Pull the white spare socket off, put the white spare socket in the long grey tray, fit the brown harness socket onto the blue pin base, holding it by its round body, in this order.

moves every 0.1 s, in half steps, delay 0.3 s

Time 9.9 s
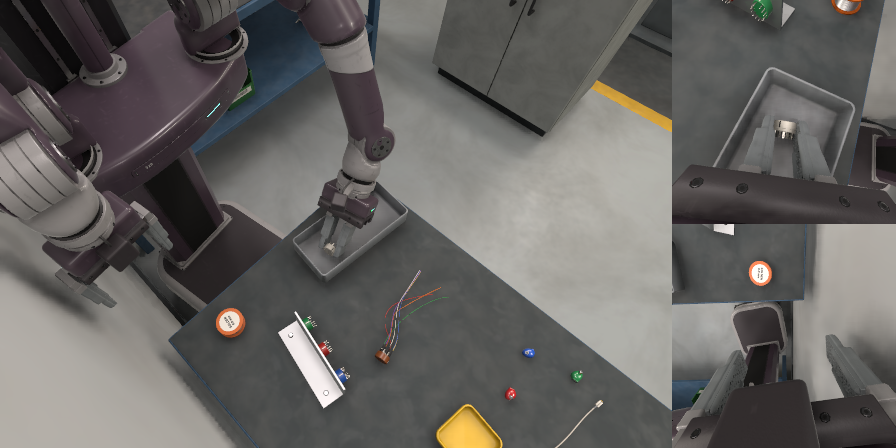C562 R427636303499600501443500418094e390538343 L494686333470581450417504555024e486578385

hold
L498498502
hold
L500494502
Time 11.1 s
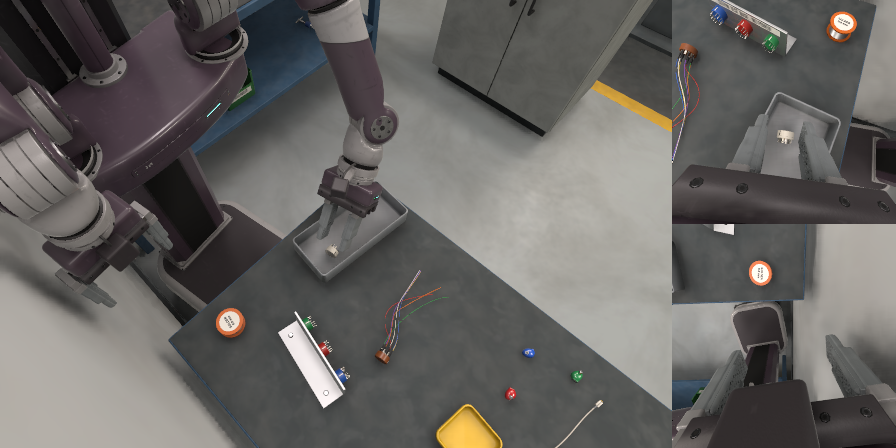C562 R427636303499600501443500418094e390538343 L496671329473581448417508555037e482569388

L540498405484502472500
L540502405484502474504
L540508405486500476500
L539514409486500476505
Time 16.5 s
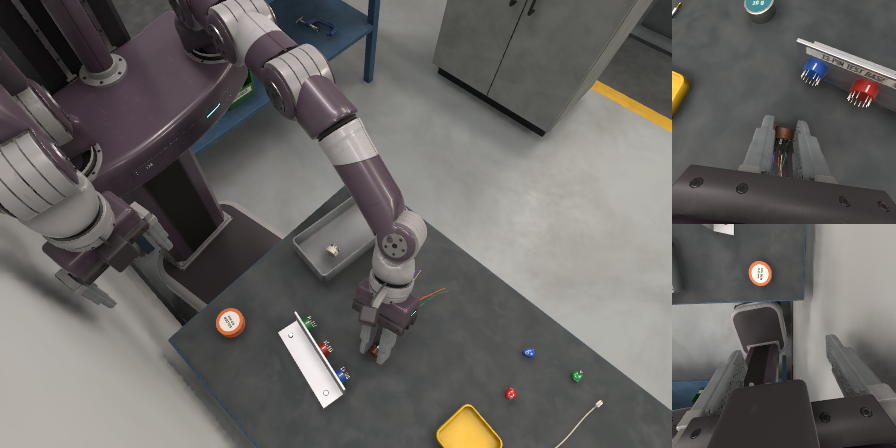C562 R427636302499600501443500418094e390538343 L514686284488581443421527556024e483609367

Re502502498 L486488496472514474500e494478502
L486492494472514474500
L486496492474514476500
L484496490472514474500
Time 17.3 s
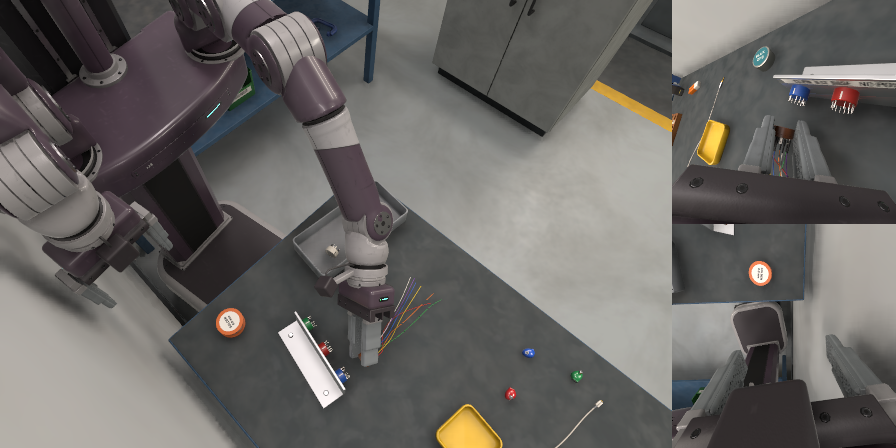C562 R427636302499600501443500418094e390538343 L508681280499558418449570550024e480599368

L486502494488506488500
L490502498494502494500
hold
hold
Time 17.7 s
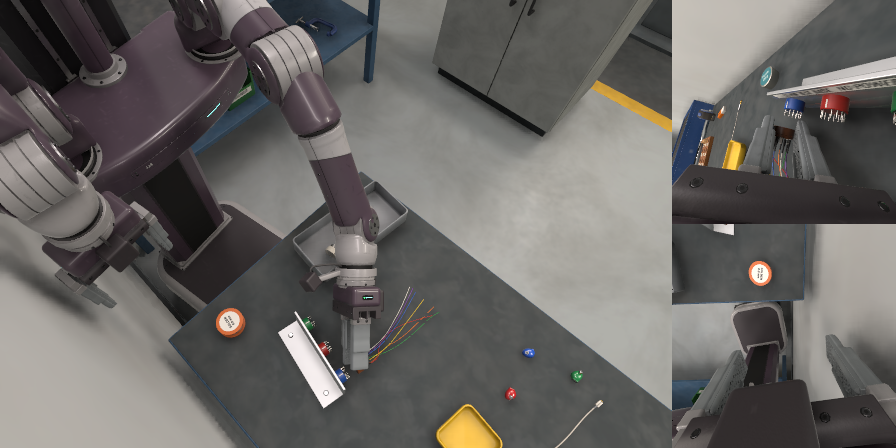C562 R427636302499600501443500418094e390538343 L505682278499543410465584541024e479604368

hold
L496500500500500498500
L492502498500500496500
L490502498
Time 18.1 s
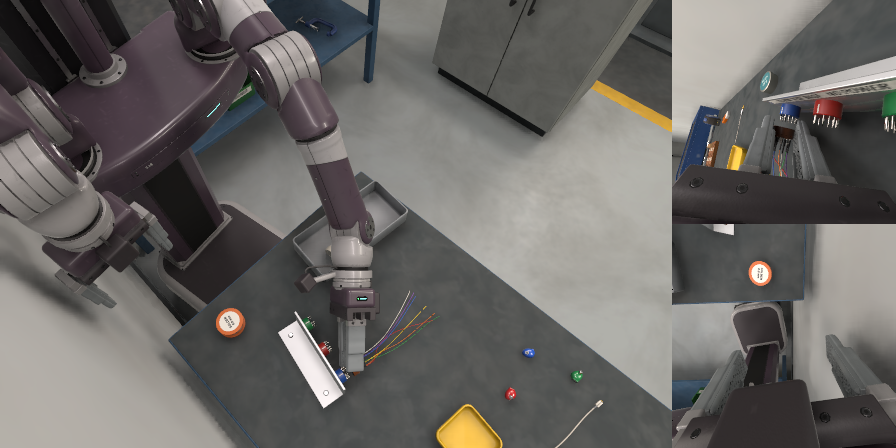C562 R427636302499600501443500418094e390538343 L503682277499541409468586539024e478605367

L490498498
L490498498500504500500
L490496496500506500500
L490496496
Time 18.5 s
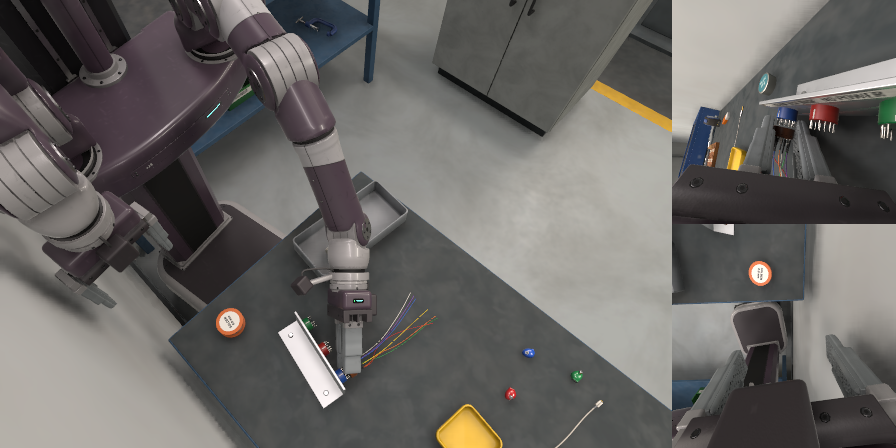C562 R427636302499600501443500418094e390538343 L502683277500541409469587539024e478605367

hold
hold
R498498502 L490496496498504498500
L488496494
L486496492500504498500
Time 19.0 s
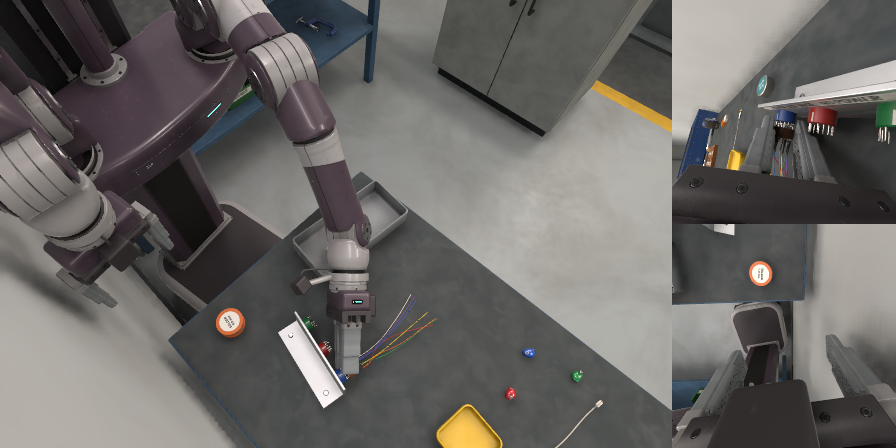C562 R427636303499600501443500418094e390538343 L502683276499542409470586540024e477605367

L484496492
hold
hold
hold
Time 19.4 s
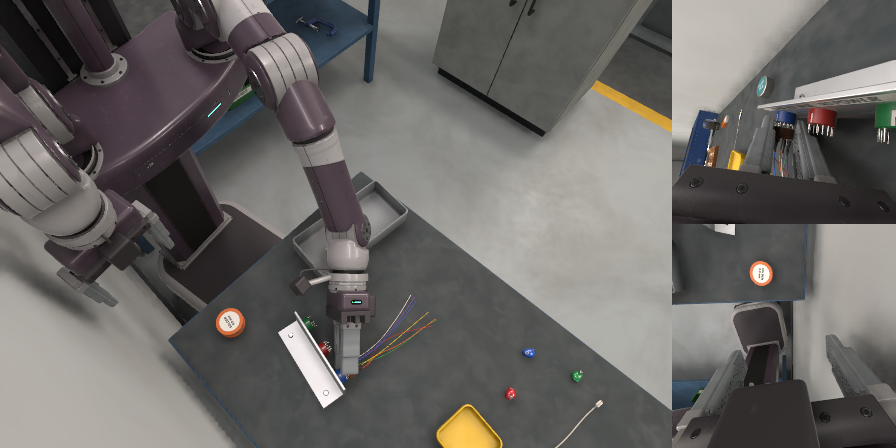C562 R427636303499600501443500418094e390538343 L501683276499542409471587541024e477605367

L494496498
L498496502500502500510
L500496502500500498504
hold
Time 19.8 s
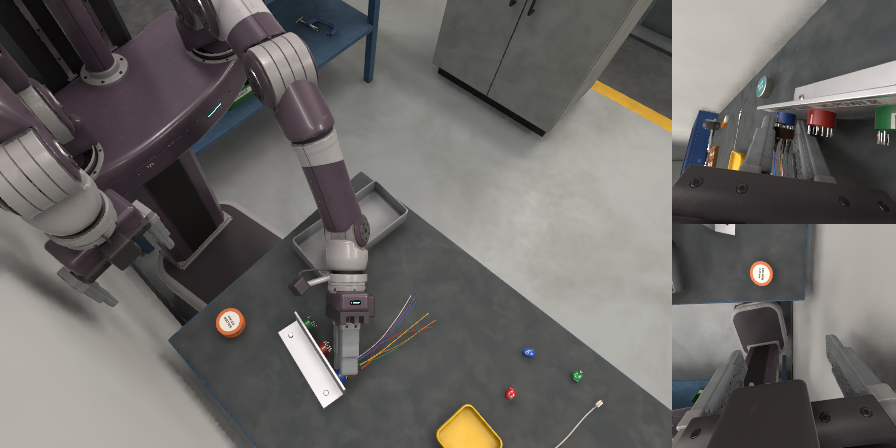C562 R427636303499600501443500418094e390538343 L501683276499542409472587541024e477605366

L500500502
R500498504
L504500502
R498498502 L508500502500500500472
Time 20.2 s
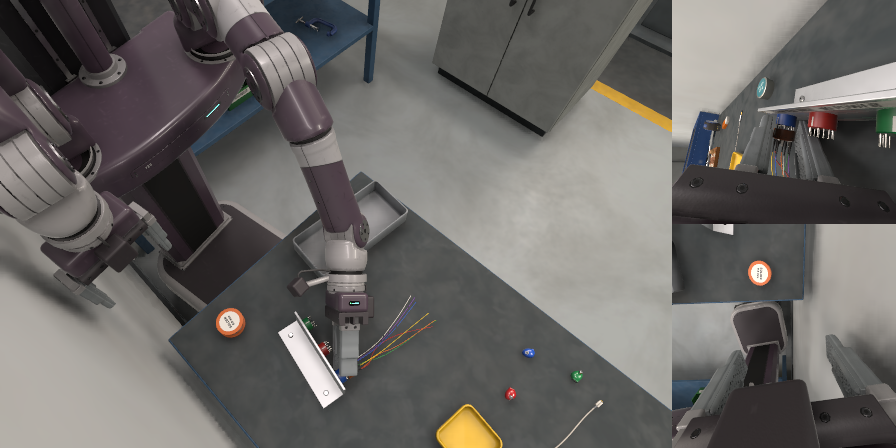C562 R426636302499600501443500418094e389538343 L501683276499543410473587541028e477605366

hold
hold
hold
L498498498500504500500
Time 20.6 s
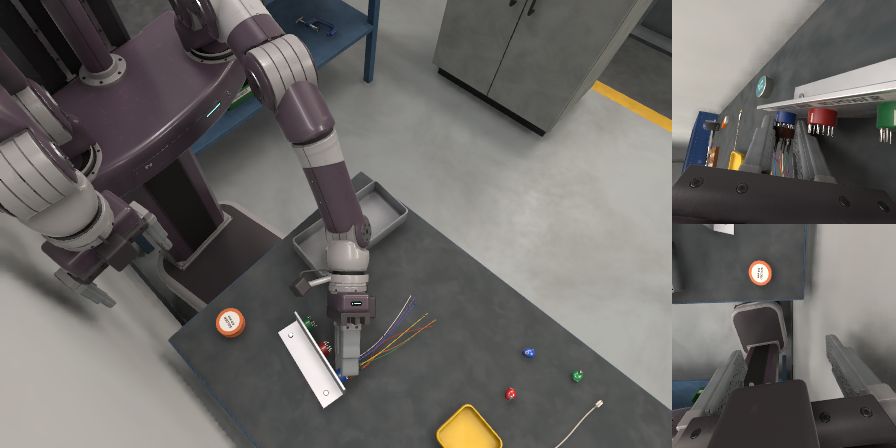C562 R426636303499600501443500418094e390538343 L501683276499543410472587541024e477606367

L490498496500506500500
L484498492500506500500
L480498490500506500500
R496500500 L476498486
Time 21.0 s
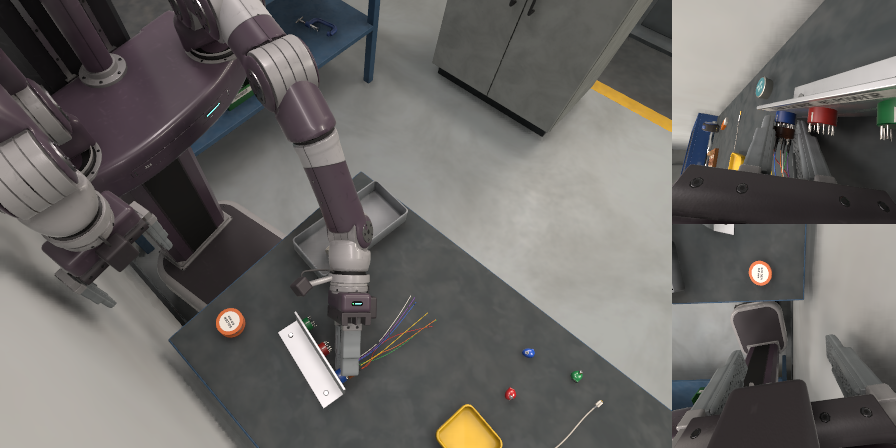C562 R427636303499600501443500418094e390538343 L502683276497543410473587542024e478606367

L472498484498506502500
hold
hold
R494498498 L486498492498502500500
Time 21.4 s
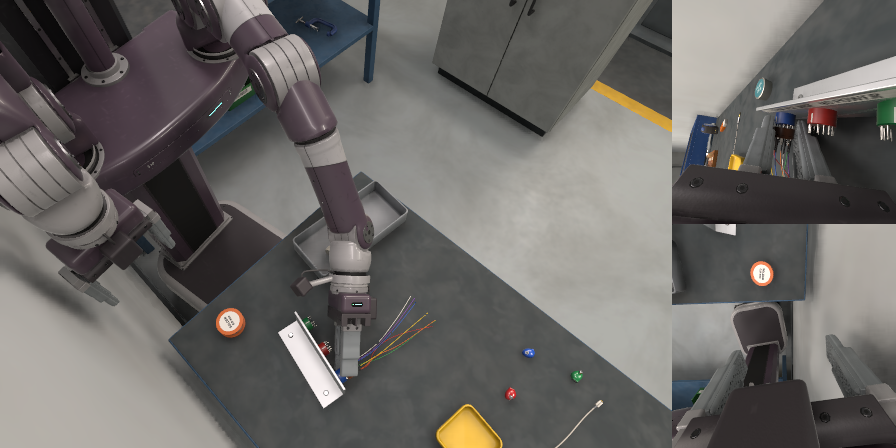C562 R428636303499600501443500418094e390538343 L501683276496543410473587542025e477606366

L494498498500500500500
L500498502500498500500
L504496504500496500500
hold
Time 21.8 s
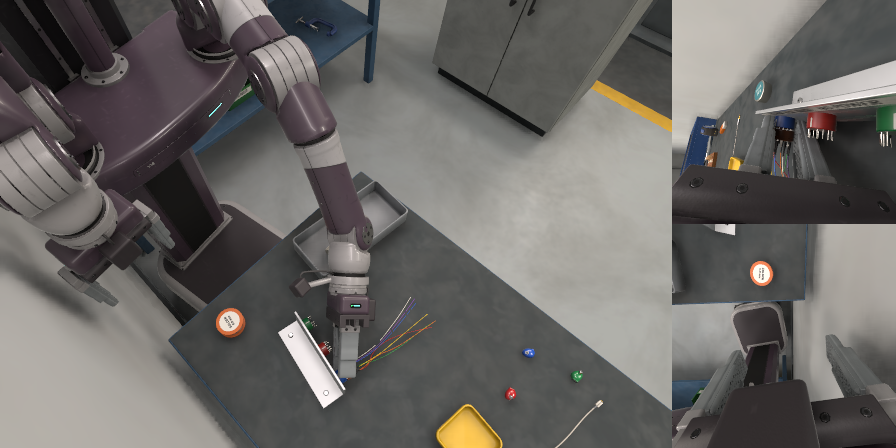C562 R427636303499600501443500418094e390538343 L500683275496543410473587542024e477606366

R500498504
L504496506
hold
R502498504 L500498504500500500500
hold
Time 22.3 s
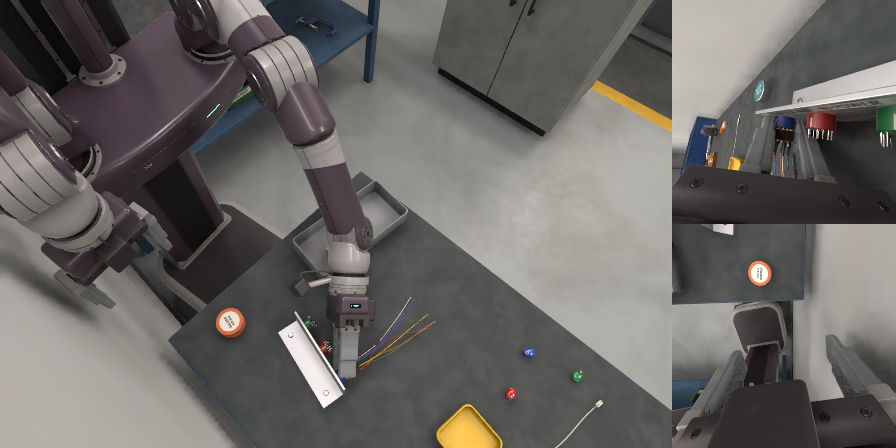C562 R427636302499600501443500418094e389538343 L500683275496543410474587543024e478606366

R500498504 L498498502
hold
L500498502500500500510
L500498504500500500506
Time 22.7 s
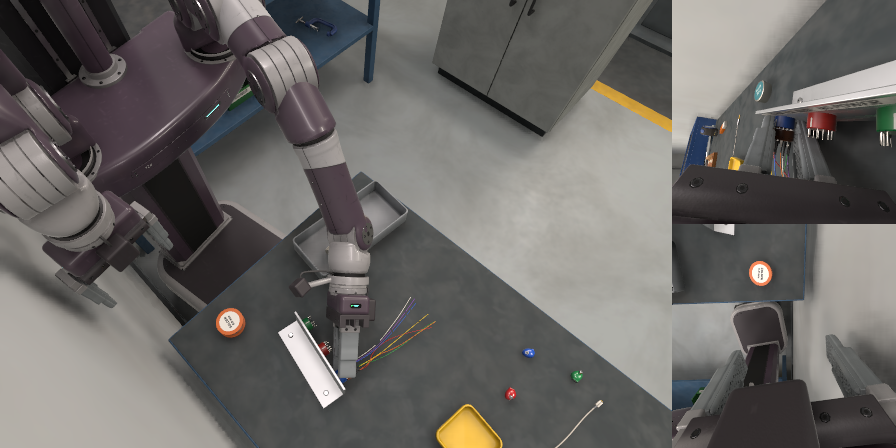C562 R427636303499600501443500418094e390538343 L500683275496543410474587543024e478606366

hold
hold
hold
hold
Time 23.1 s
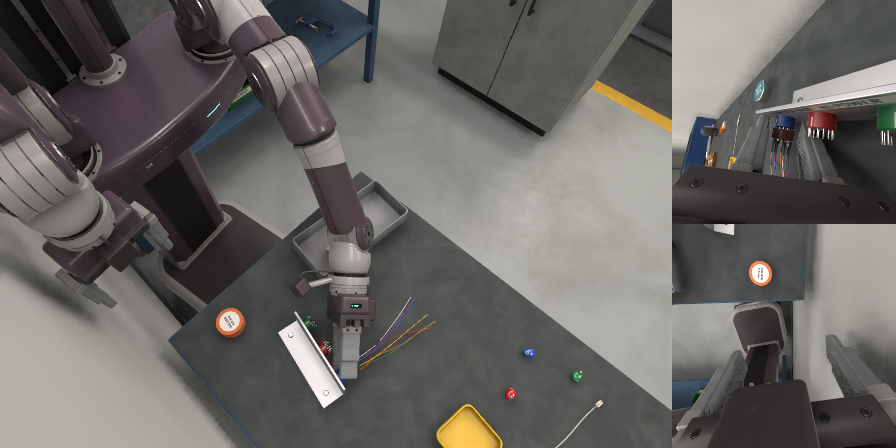C562 R427636303499600501443500418094e390538343 L501683275495543410474586543031e478606367

L504498504506498504500
L508496508512496510500
L508496508518498514500
L504498506524502518503
L502498502526502520500
L502498502526500520500
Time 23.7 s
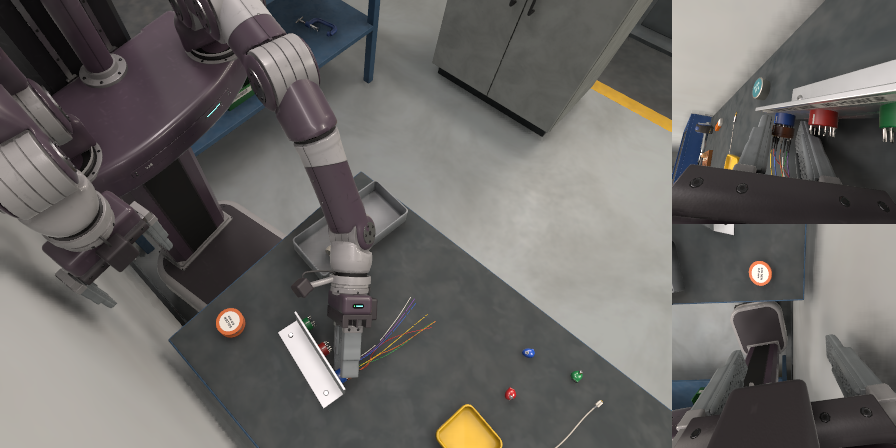C562 R427636303499600501443500418094e390538343 L501683276495547412470584546030e478605367

L500498502526500520500
L500500502524502520500
L500502502522502516500
L500502502518500512500
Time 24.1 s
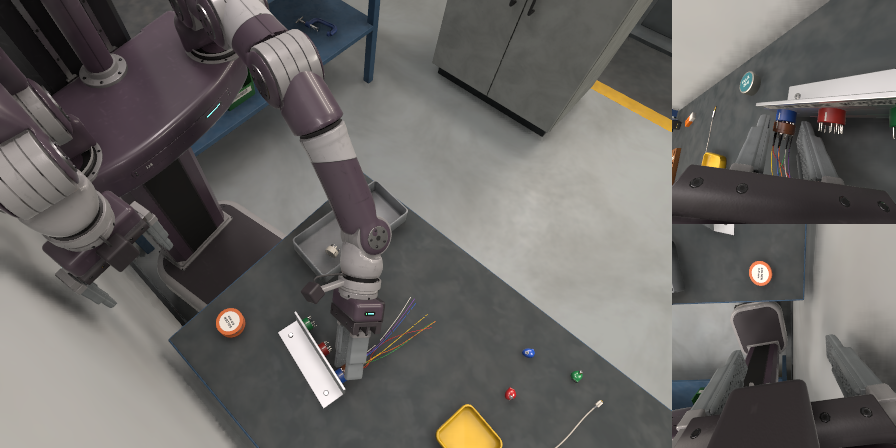C562 R427636303499600501443500418094e390538343 L502683276487560421460570559033e479603366

L500500502512500508500
L498500502
L498500502502500502500
hold
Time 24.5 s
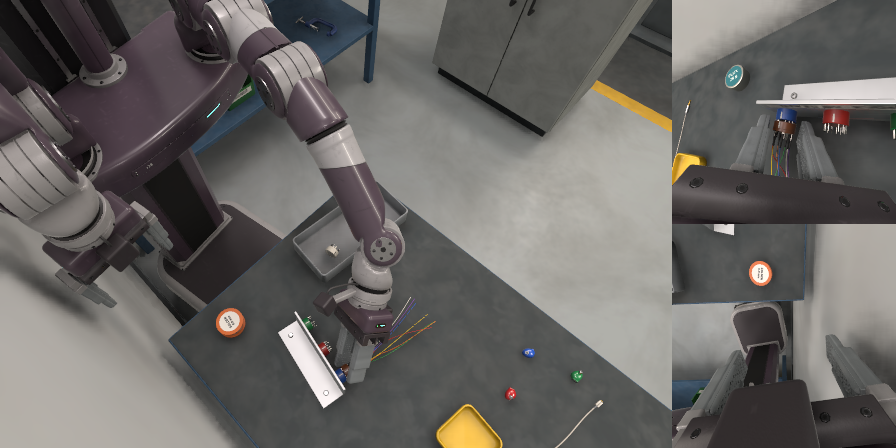C562 R427636303499600501443500418094e390538343 L503684276479570431452554569033e481608365

hold
L500498504498500500467
hold
hold
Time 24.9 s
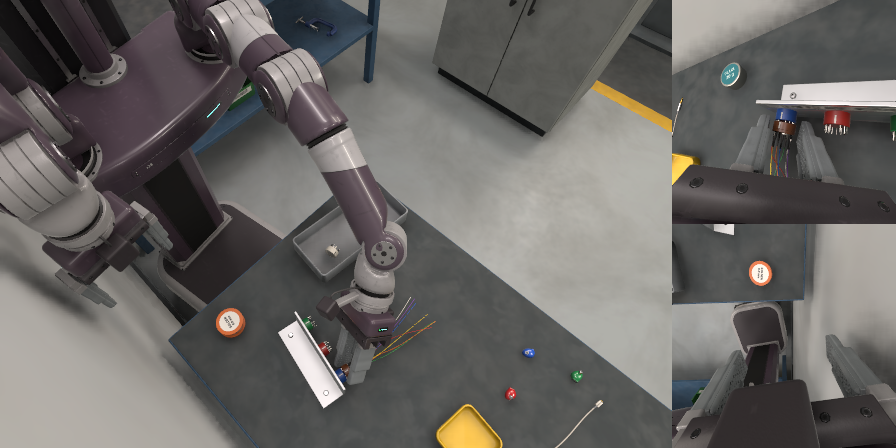C562 R427636303499600501443500418094e390538343 L502684276477571433451551571033e481610365

hold
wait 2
L496498500500496498500
L492498498502492496500
L488498494502492498500
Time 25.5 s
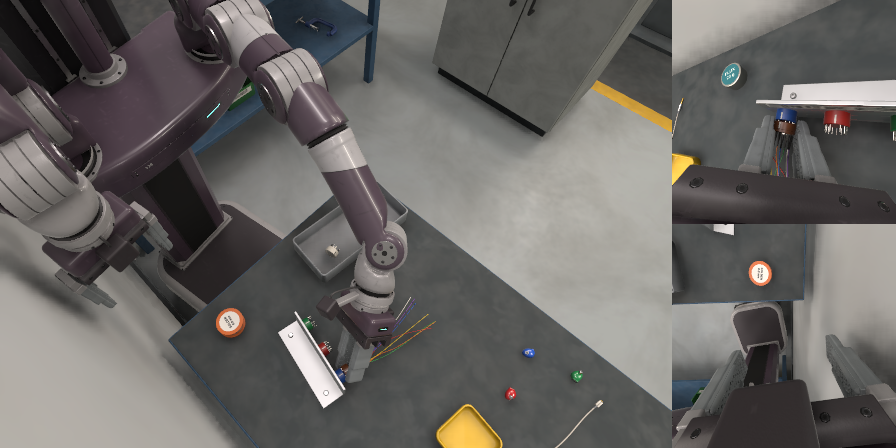C562 R427636302499600501443500418094e390538343 L502684276477571433451551571024e481610365

L482498492
L480498490498500502500
L476498488
L476498486498504504500
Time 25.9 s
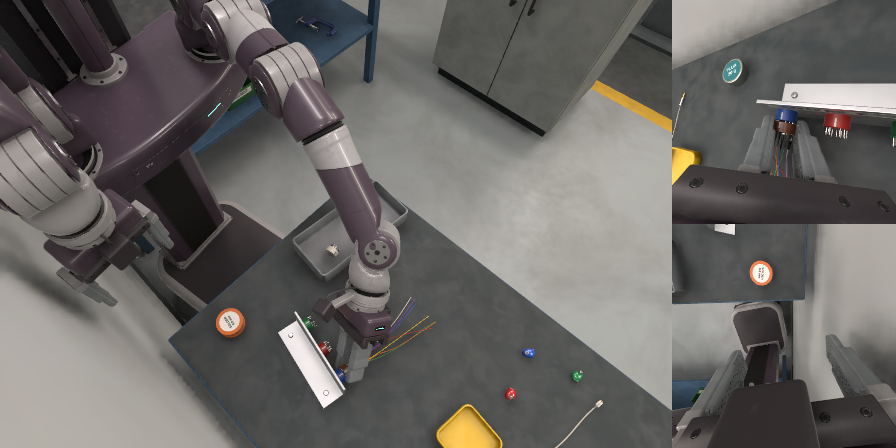C562 R427636303499600501443500418094e390538343 L502684276482572433449551569024e479608365

L478498488
L486498494498502502500
L494498498500500500500
L498498502500500498500
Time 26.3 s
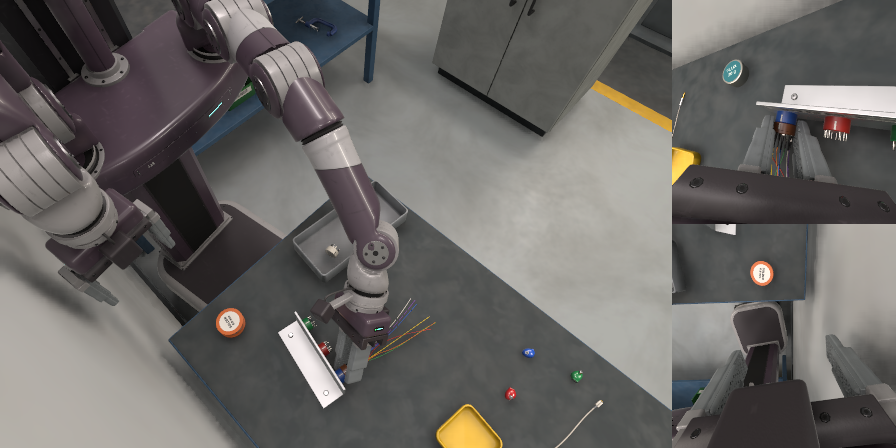C562 R427636303499600501443500418094e390538343 L502684275482572433448551569024e479607364

L504498506
hold
R500498502
R502498504
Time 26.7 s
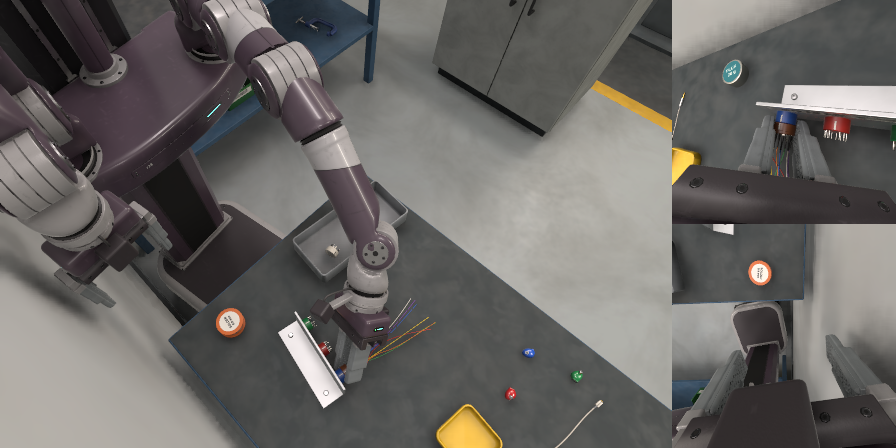C562 R426636303499600501443500418094e389538343 L502684275482572433449551569024e479607364

hold
L500498504
L500498504500500500500
hold
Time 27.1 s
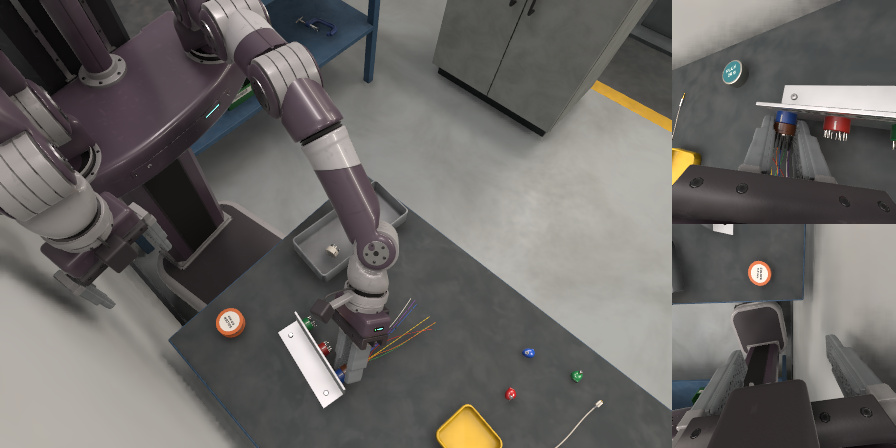C562 R427636302499600501443500418094e389538343 L502684275482572433449551569024e479607364

L500498504
L500498504500500500510
L500498504500500500509
hold
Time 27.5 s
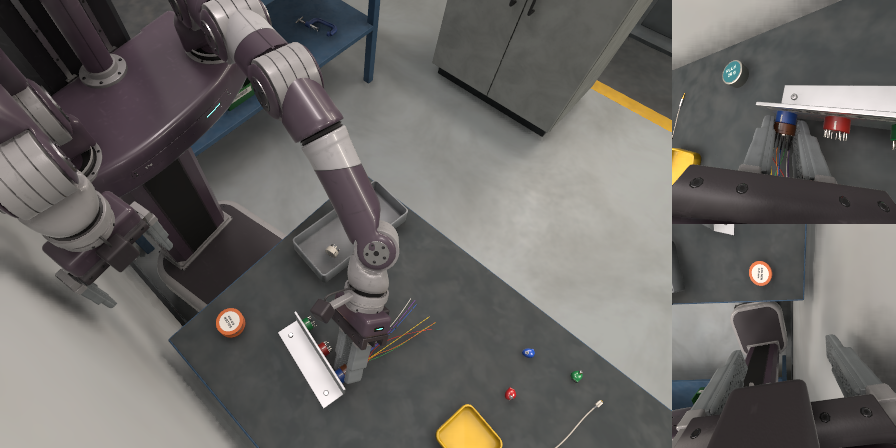C562 R427636302499600501443500418094e390538343 L502684275482572433449551569024e479607365

hold
L498496502
R500498504 L500496504
L504494508500500498500
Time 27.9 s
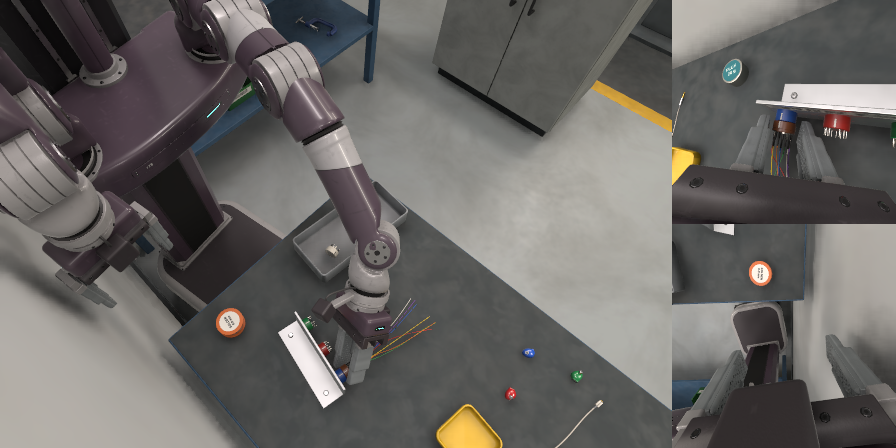C562 R427636303499600501443500418094e390538343 L502684276482572433449551569033e479607365

L508486518
L512476528500500500509
R498498502 L519460544502500500500
L527448562504500500517
L533436575506502500500
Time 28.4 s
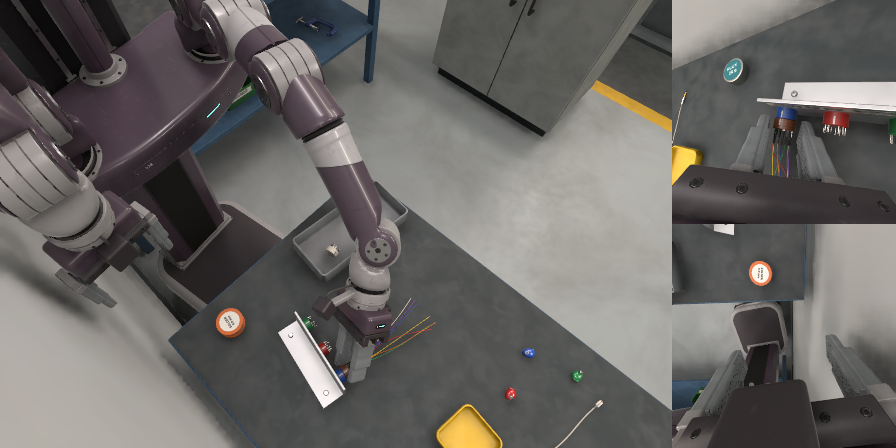C562 R427636303499600501443500418094e390538343 L503683277482572433449552569033e480605365

L537432581508502500506
L533442573508502500500
L523456556508502500500
L513474534
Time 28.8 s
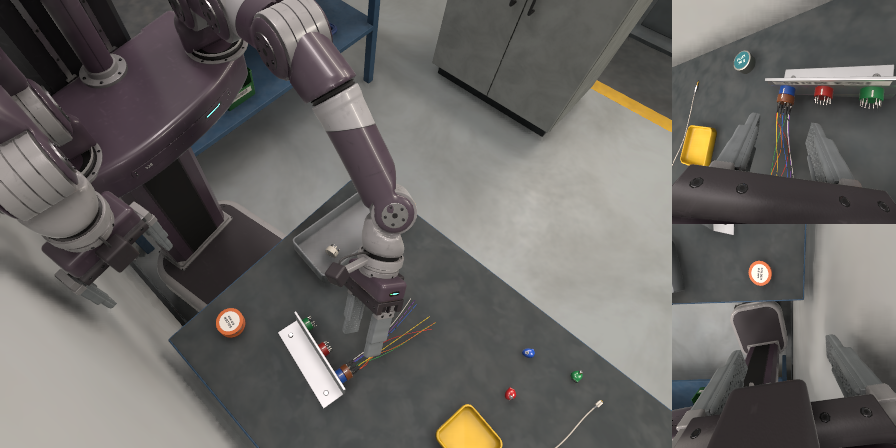C562 R427636302499600501443500418094e390538343 L508673288482573434449550570054e483591371

hold
hold
hold
hold
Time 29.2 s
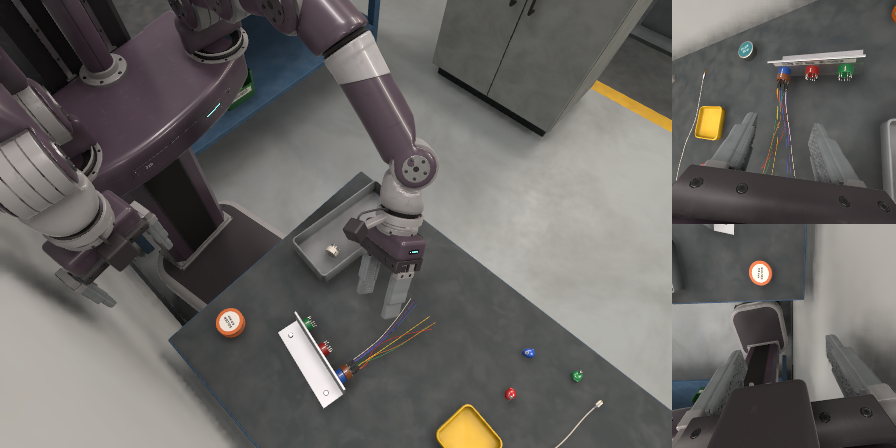C562 R427636303499600501443500418094e390538343 L514664300482576438450547572060e484581378

hold
hold
hold
hold
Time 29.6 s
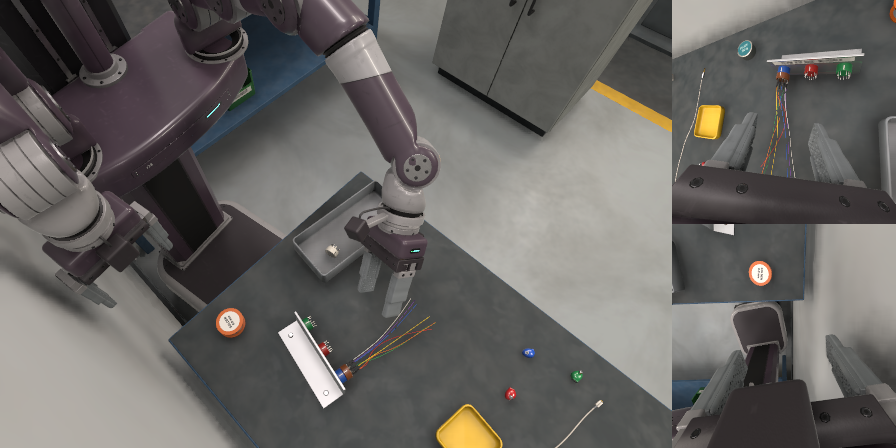C562 R427636303499600501443500418094e390538343 L514664300482576438450547573060e484581378

hold
hold
hold
hold
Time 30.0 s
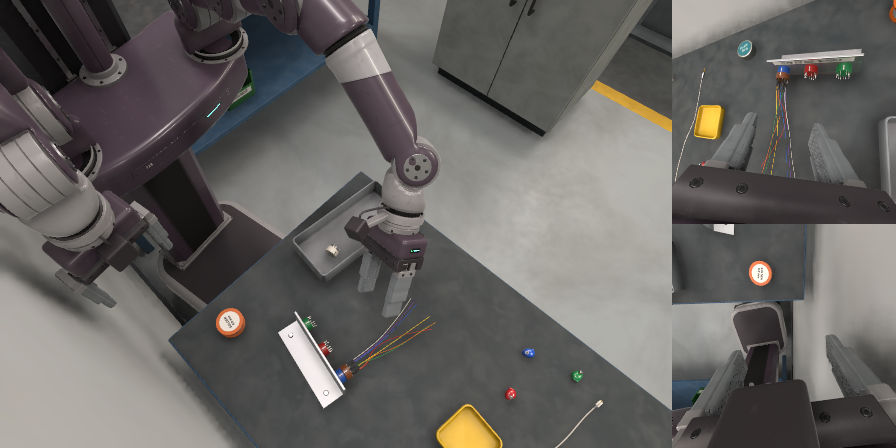C562 R427636303499600501443500418094e390538343 L514664300482576438450547573060e484581378

hold
hold
hold
hold
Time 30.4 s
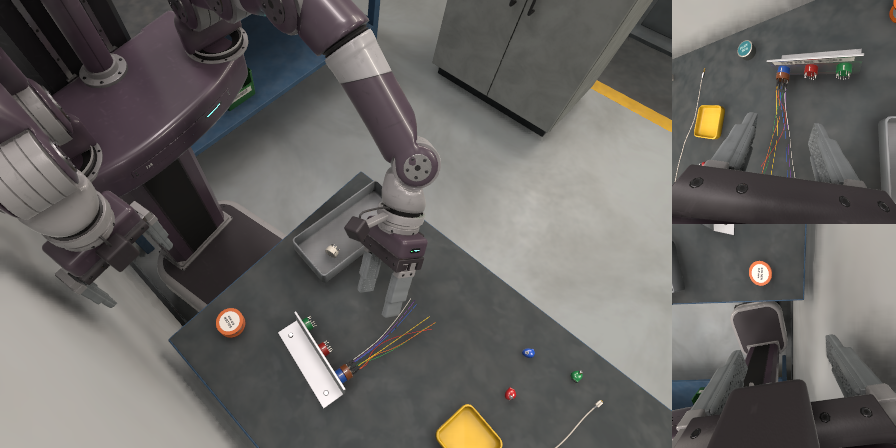C562 R427636303499600501443500418094e390538343 L514664300482576438450547573060e484581378

done
